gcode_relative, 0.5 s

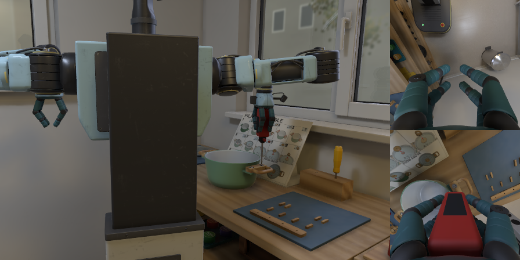R 312 -481 258, 0 0 -100, -99 13 0, 35, tips 19 -26 130, 19 26 130, -19 25 131, -19 -26 130. L 355 280 291, 0 0 -100, -1 100 0, 16, tips 19 16 131, 19 -16 131, -19 -16 131, -19 16 131. Base. Camera -795 90 446, 95 -26 -16, -26 -97 1

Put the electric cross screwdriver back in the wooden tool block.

T1 G91 G1 X-1.2 Y-13.9 Z22.9 A0.1 B0.1 C-5.6 S20.2
T2 G91 G1 X0.0 Y0.0 Z0.0 A0.0 B0.0 C0.0 S15.9
